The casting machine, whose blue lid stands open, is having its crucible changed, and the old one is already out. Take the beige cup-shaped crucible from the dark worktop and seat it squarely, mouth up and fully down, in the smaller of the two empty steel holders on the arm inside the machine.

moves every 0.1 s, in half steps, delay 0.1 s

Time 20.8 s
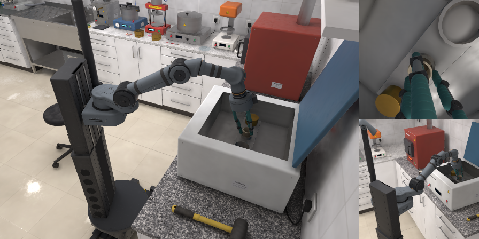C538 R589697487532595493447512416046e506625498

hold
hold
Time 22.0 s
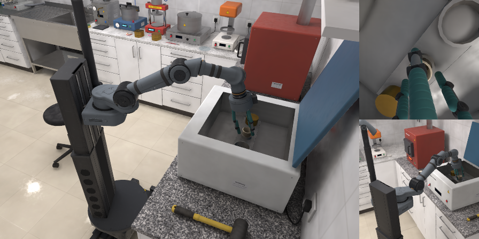C538 R589697487532595493447511416063e506625498

R490466502500500500510
R480444505
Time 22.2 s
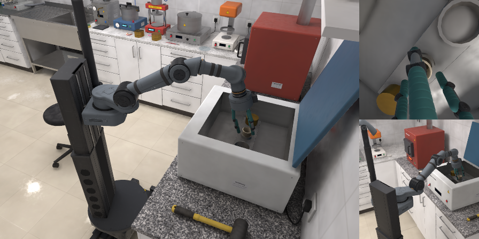C538 R588694488532595493447511416071e505623498

R474426506500500500521
R468410508
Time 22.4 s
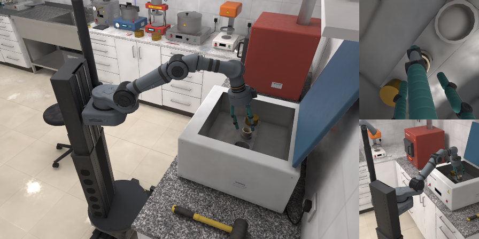C538 R585685488532594493447512416077e502618499

R466404507500500500530
R468406506
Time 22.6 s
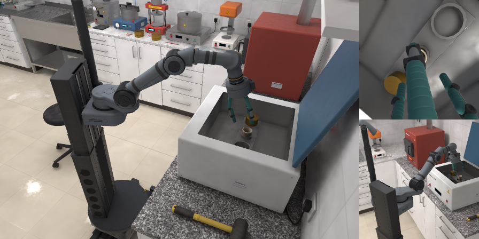C538 R582677489533594493447512416088e501616499

R469412506499502503523
R475428507
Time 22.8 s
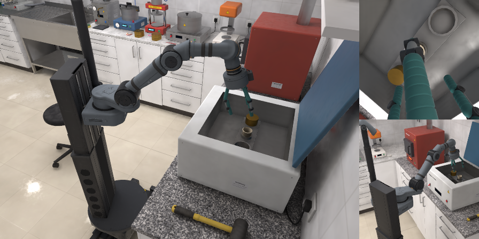C538 R579667489533594493447512416105e498611500

R481446507
R488472503
